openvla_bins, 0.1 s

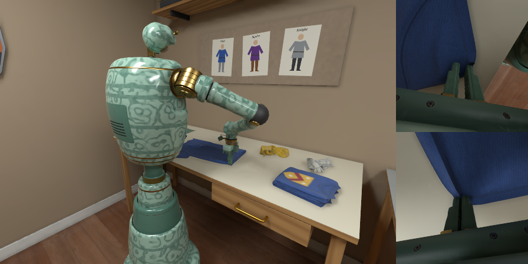R 194 183 1140, 1 96 29, 59 -24 77, 2. L -162 148 1266, 1 96 28, -57 24 -79, 11. Base. Camera 1320, -1 -96 -29

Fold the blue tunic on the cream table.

128 128 128 128 128 128 7 127 129 128 128 128 128 36 128 128 128
